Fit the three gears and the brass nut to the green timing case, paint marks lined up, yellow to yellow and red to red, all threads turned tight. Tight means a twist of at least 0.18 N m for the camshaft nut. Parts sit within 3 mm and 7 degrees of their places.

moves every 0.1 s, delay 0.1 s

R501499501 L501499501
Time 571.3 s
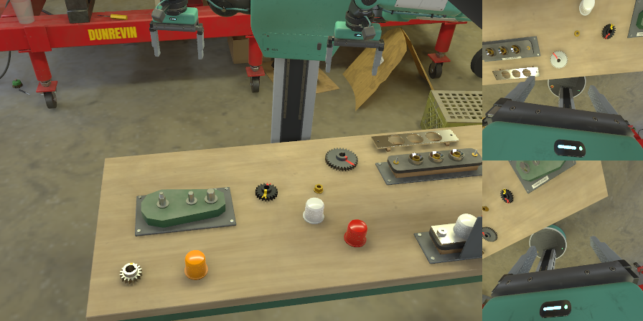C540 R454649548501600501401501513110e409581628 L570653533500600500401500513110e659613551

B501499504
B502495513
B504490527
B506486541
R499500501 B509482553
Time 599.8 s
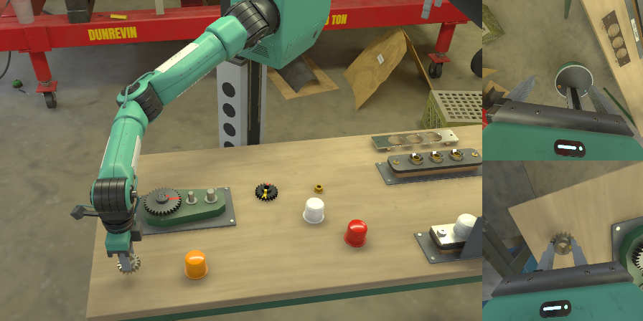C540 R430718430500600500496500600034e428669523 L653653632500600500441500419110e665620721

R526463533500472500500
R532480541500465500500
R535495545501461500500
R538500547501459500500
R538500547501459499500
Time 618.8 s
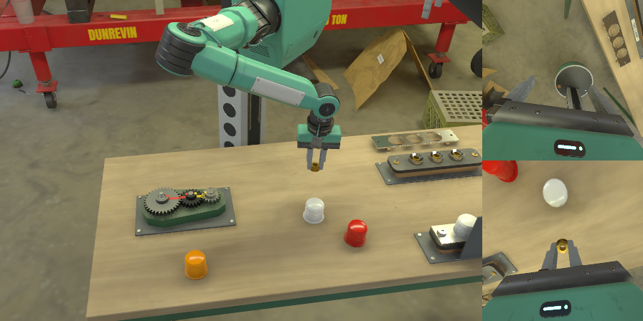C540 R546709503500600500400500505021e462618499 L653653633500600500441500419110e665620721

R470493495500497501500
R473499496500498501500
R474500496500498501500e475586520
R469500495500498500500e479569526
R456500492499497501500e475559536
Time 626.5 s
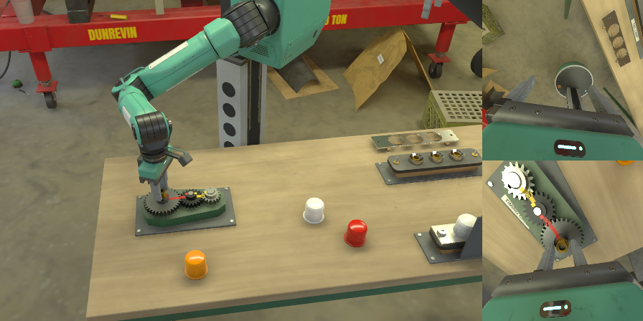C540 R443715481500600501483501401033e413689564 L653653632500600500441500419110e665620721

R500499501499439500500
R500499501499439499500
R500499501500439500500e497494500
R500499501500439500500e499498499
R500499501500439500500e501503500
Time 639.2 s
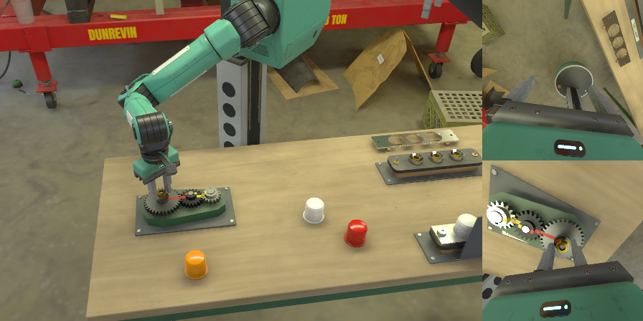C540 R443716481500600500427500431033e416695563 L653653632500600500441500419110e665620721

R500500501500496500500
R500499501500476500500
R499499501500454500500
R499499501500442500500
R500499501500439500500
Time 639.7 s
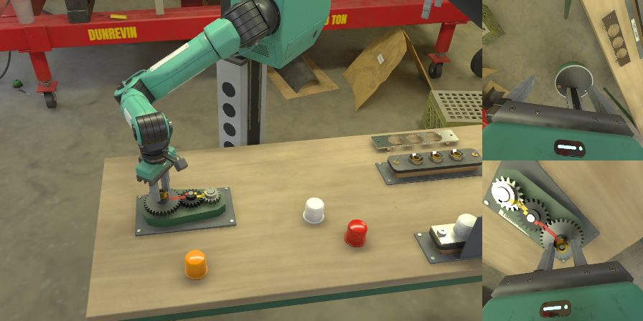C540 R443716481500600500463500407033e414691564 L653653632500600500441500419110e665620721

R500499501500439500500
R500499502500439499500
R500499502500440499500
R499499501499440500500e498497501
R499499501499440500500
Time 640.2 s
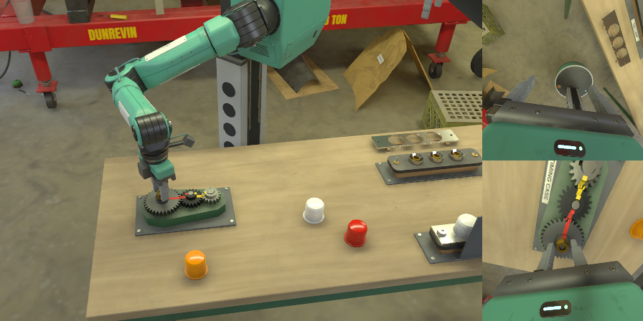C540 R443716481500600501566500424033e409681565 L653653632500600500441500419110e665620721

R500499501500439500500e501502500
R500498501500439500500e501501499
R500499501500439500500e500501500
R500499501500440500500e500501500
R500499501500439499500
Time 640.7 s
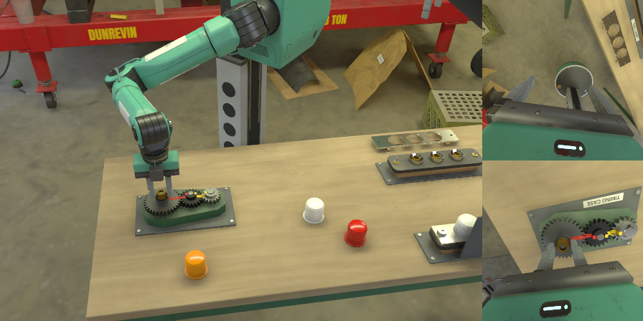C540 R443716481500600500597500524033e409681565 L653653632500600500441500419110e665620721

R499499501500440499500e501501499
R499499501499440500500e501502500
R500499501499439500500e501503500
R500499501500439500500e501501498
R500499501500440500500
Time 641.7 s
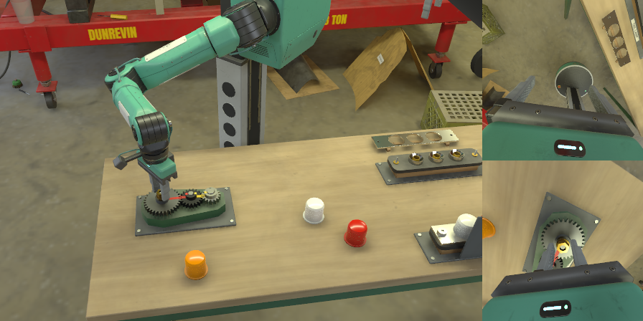C540 R443716481500600500425500566033e409681565 L653653632500600500441500419110e665620721

R499499501500463500500
R499499501500486500500
hold
hold
R500499501500500500467
hold
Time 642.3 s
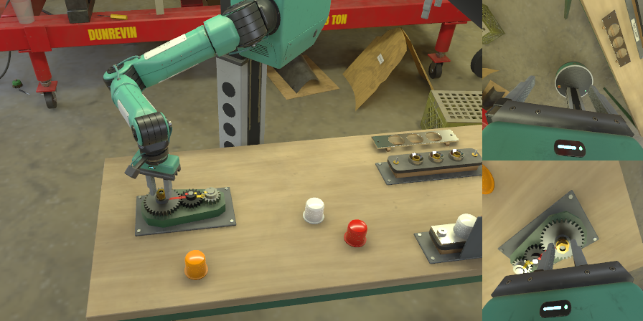C540 R443716481500600501404500529033e408679565 L653653632500600500441500419110e665620721

hold
hold
R500499502500504500500
R500499502500524500500
R500499502500546500500e507517499
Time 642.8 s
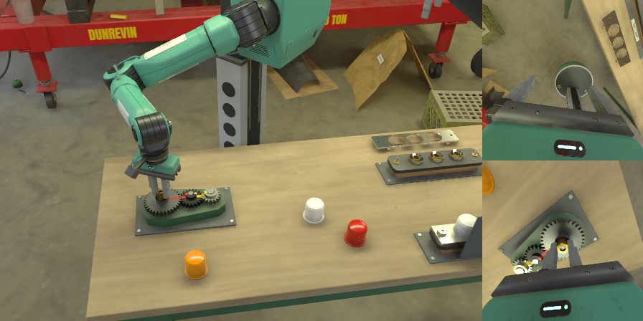C540 R443716481500600501405500530021e408679565 L653653632500600500441500419110e665620721

R500499502500559500500
R500499501500561500500
R500499501500561500500
R501499501500561500500
R501499501500561500500e505509498
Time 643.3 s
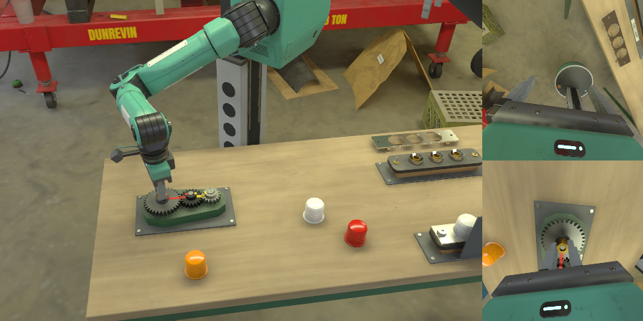C540 R442716481500600501470500595021e412688564 L653653632500600500441500419110e665620721

R501498500500561500500e500499499
R501498500500561500500e500499499
R500498500500561500500e500499499
R500498500500561500500e500501499
R500498499500561500500e499499499
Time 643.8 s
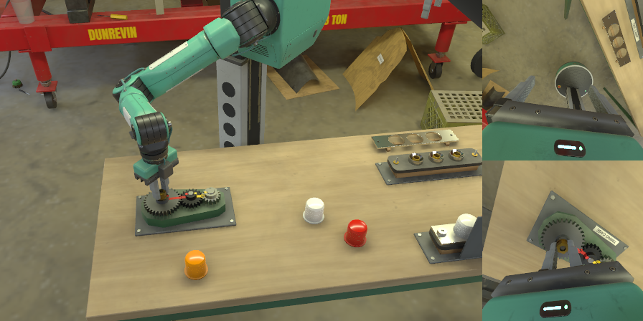C540 R443716482501600500571499570021e413690564 L653653632500600500441500419110e665620721

R500498499500562500500e501501498
R500498499500561500500e500499498
R500498499500561500500e501501498
R499498499500561501500e500499498
R499498499500562501500e501501498
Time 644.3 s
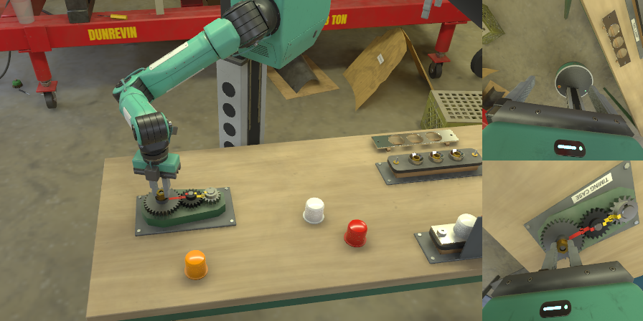C540 R443716482501600501595499470021e413690564 L653653632500600500441500419110e665620721

R499498499500561501500e498496499
R499498499500561501500e500500499
R498498499500561501500e499497499
R498498500500562501500e501501499
R498498500500562501500e499497499
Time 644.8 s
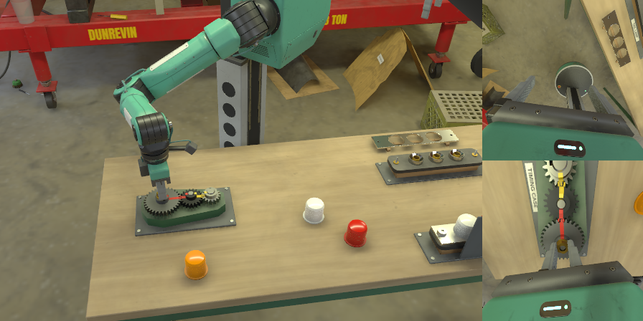C540 R443716481501600500518500402021e413691564 L653653632500600500441500419110e665620721

R498498500500561500500e501502498
R498498500500557500500
R498498501500537500500
hold
hold
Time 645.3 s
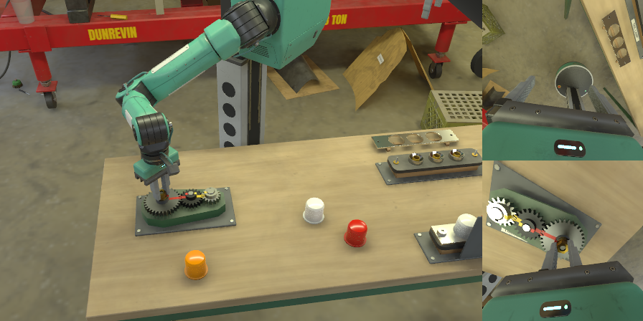C540 R443716481501600500429500429021e415694564 L653653632500600500441500419110e665620721

hold
R499498501500500500512
hold
hold
hold
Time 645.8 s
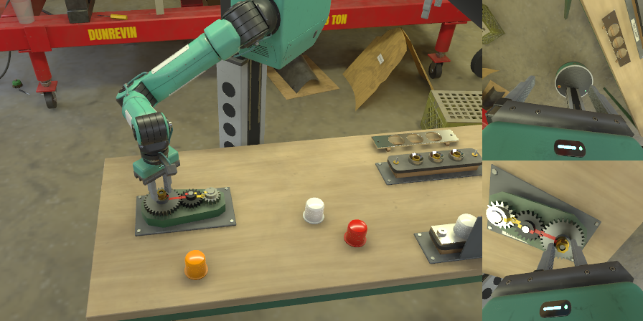C540 R443716481501600500428500431033e415694564 L653653632500600500441500419110e665620721

R500499501500488500500
R499499501500466500500
R499499501500449500500
R499499501500442500500
R500499501499442500500
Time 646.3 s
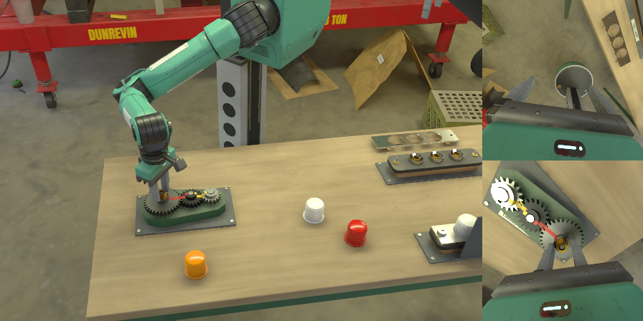C540 R443716481501600500462501408033e413689564 L653653632500600500441500419110e665620721

R500499502499442500500
R500499502500442500500
R500499501500442500500e497493500
R500499501500441500500e499497500
R500499501499442500500e501501500
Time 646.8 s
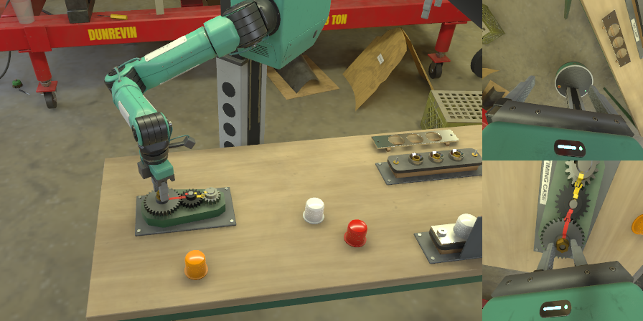C540 R443716481500600501561500421033e409681565 L653653632500600500441500419110e665620721

R499499501499442500500e501502500
R499499501500442500500
R500499501500442500500e500500499
R500499501500442500500e501502499
R500499501500442500500e501503500
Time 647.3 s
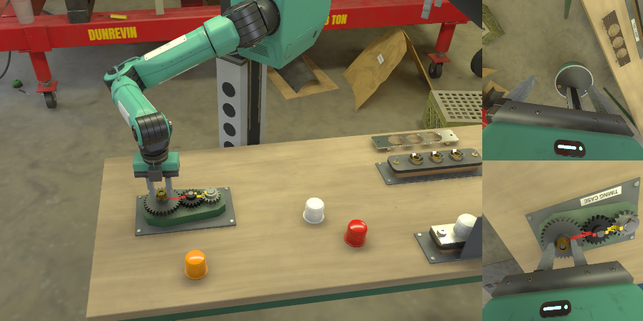C540 R443716481500600500599500513033e408680565 L653653632500600500441500419110e665620721

R499498501500442500500e501502500
R500499501500442499500
R500499501500442499500e500500500
R500499501500442500500e500501500
R500499501499442500500e501502500
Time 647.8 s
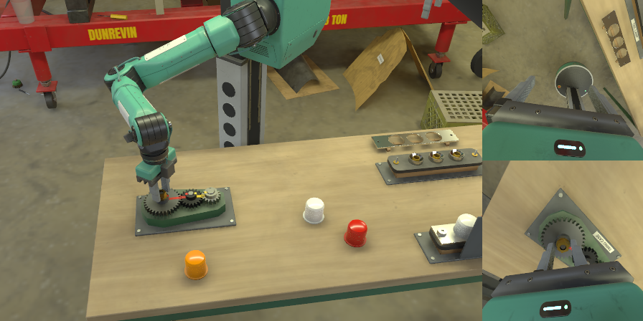C540 R443716481501600501538499592033e408680565 L653653632500600500441500419110e665620721

R500499501500455500500e502505500
R499499502500476500500
hold
hold
R500499501
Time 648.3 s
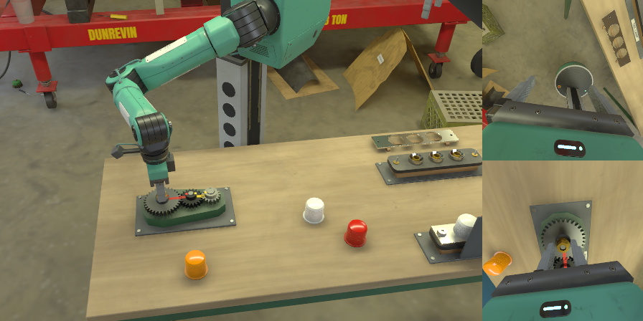C540 R443716481500600500476500597033e409682565 L653653632500600500441500419110e665620721

R500499501500500500467
hold
hold
hold
R500499500500514500500
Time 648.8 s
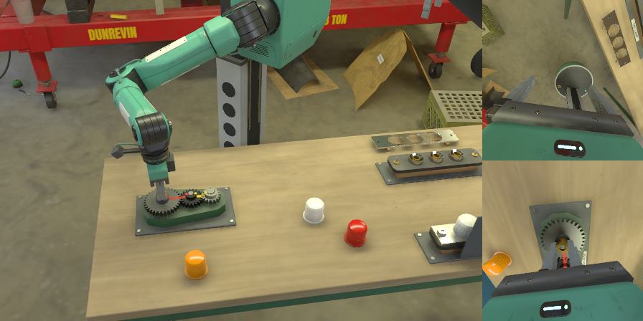C540 R443716481500600501476500597021e409682565 L653653632500600500441500419110e665620721

R500499500500537500500e507515498
R500499500500555500500
R500499500500561500500
R500499500500562500500e505510499
R500499500500562500500
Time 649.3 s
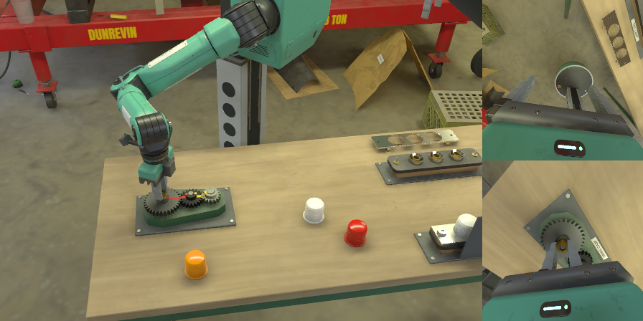C540 R443716481500600501541499591021e412689564 L653653632500600500441500419110e665620721

R500499500500562500500e501501499
R500499500500563500500e501501499
R500499500500562500500e499498500
R499499500500562500500e501501499
R499499500500562500500e498496499
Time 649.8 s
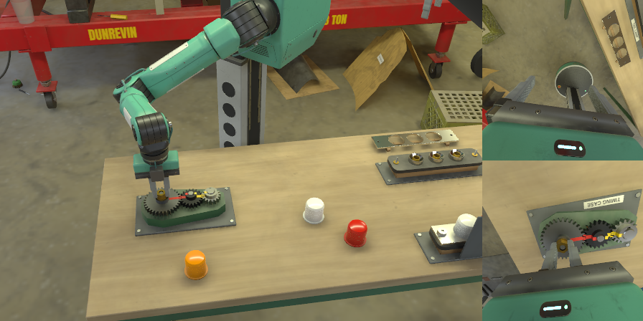C540 R443716481501600500600499504021e413690564 L653653632500600500441500419110e665620721

R499499500500562500500e501501498
R499499500500562500500e500499498
R499499500500563500500e502503498
R499499500500563500500e500498498
R499499500500562500500e500498498
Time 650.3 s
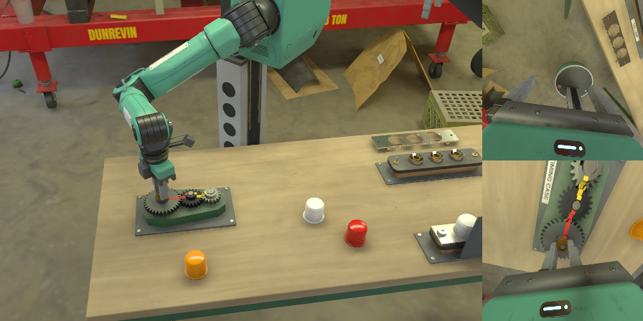C540 R443716481500600500548500412021e413691564 L653653632500600500441500419110e665620721

R499499500500554500500e498494499
R499499500500542500500
R499498500500529500500
R499498500500519500500
R499498500500512500500
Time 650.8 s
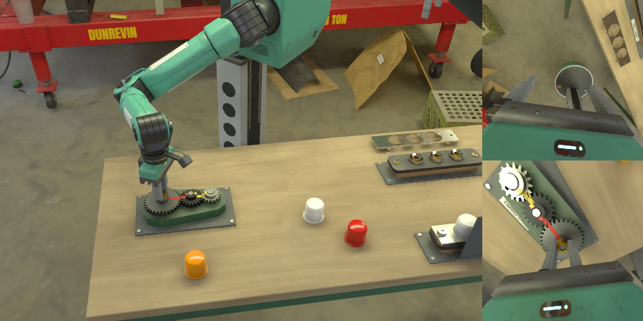C540 R443716481500600500467500406021e414691564 L653653632500600500441500419110e665620721

hold
hold
hold
R499498500500502500529
hold
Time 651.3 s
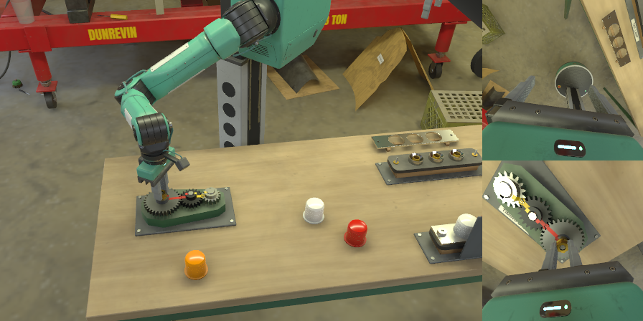C540 R443716481500600500459500409021e414692564 L653653632500600500441500419110e665620721

hold
R500499501
R500493502
R500483502
R500470503e492482494
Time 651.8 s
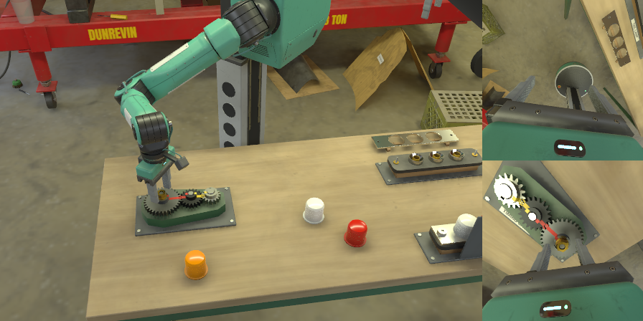C540 R443715481500600500457500410050e414692563 L653653632500600500441500419110e665620721

R502458506e487473494
R504454510e487469494
R505456512e487468497
R505463511e488469499
R504473509e491475500
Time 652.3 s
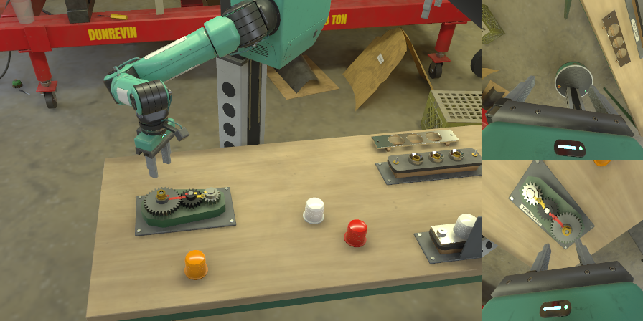C540 R444694485500600500457500410050e409679561 L653653632500600500441500419110e665620721

R502483507e495483500
R501491504e497491501
R500495502
hold
hold
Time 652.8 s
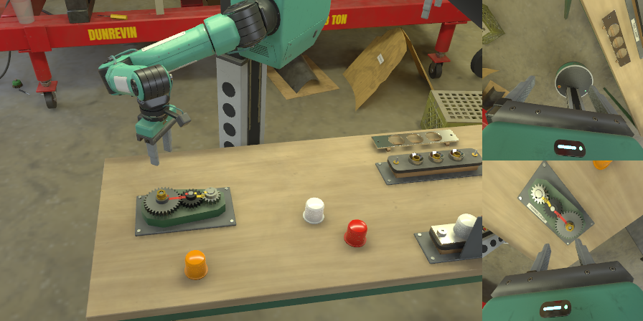C540 R445688487500600500457500410050e406671561 L653653632500600500441500419110e665620721

hold
hold
hold
hold
hold
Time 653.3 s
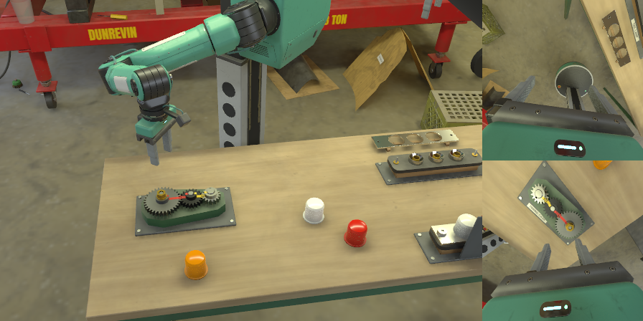C540 R445688487500600501457500410050e406671561 L653653632500600500441500419110e665620721

hold
hold
hold
hold
hold
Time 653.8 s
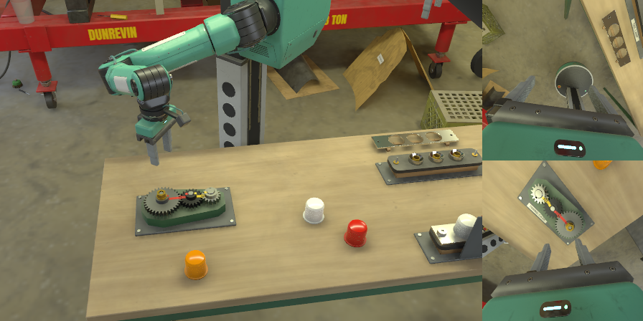C540 R445688487500600501457500410050e406671561 L653653632500600500441500419110e665620721

done
